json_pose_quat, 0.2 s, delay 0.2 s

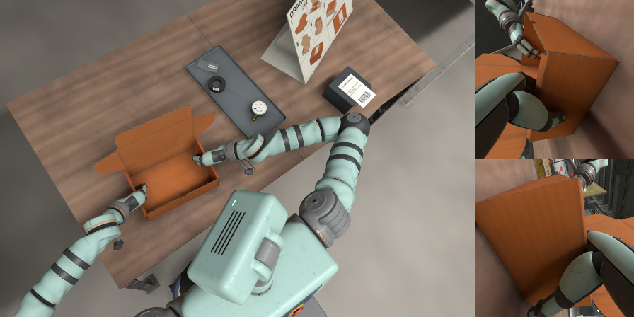R 455 -112 40, 56 23 -80, 12 93 35, 34, tips 8 -8 103, 17 42 103, 4 35 96. L 458 115 52, 54 -7 -84, 2 100 -7, 6, tips 11 -38 103, 19 -55 106, 2 -57 104. Base. Camera 119 131 1179, 22 -29 -93, -57 -81 12
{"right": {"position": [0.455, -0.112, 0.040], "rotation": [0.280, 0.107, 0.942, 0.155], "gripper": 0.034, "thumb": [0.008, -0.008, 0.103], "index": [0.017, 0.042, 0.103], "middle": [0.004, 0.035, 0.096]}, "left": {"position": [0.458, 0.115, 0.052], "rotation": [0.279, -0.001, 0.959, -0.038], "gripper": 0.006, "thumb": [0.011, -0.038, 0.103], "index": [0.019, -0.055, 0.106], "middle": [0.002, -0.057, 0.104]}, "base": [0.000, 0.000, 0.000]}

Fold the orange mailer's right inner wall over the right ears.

{"right": {"position": [0.456, -0.111, 0.042], "rotation": [0.293, 0.108, 0.936, 0.165], "gripper": 0.036, "thumb": [0.008, -0.007, 0.103], "middle": [0.003, 0.043, 0.101]}, "left": {"position": [0.465, 0.107, 0.051], "rotation": [0.277, -0.008, 0.955, -0.109], "gripper": 0.015, "thumb": [0.012, -0.028, 0.103], "index": [0.019, -0.062, 0.106], "middle": [0.002, -0.064, 0.104]}}
